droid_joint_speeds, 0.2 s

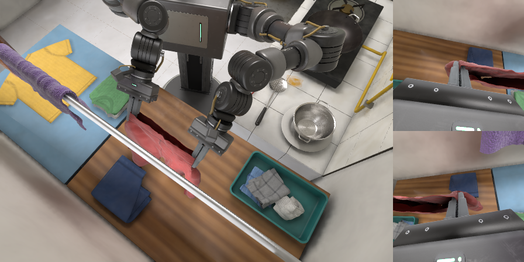R joints 148 -5 -120 99 -67 9 22, 583 -41 1104, 72 -16 -68, -24 -97 -3, 2. L joints 126 34 -102 93 -58 2 -50, 677 176 1104, 66 -32 -67, -44 -90 0, 2. Torso joints 577. Base. Camera 841 224 1751, -37 -9 -93, -22 98 -1

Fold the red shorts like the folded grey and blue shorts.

[0.05, -0.08, 0.12, 0.33, 0.02, 0.01, 0.41, 1.00, -0.01, 0.27, 0.03, 0.52, -0.05, -0.13, 0.18, 1.00, -0.002, 0.000, 0.000, 0.00]
